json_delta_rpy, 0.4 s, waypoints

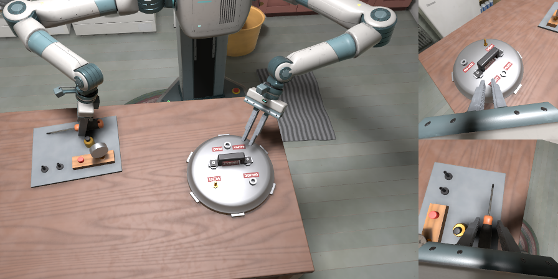R 398 -562 24, 0 -34 -94, -100 1 0, 50. L 614 -1 83, 41 -44 -80, -73 -69 0, 18. Base. Camera 1211 -301 1109, -52 14 -85, 22 97 3

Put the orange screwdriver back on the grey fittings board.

{"right": {"position": {"x": 1.4, "y": 0.0, "z": 35.5}, "rotation": {"roll": 0.1, "pitch": 0.3, "yaw": 1.3}, "grip": 0.40}, "left": {"position": {"x": 0.1, "y": -0.1, "z": 0.0}}, "base": {"forward": 0.1, "left": 0.0, "turn_left": 0.0}}
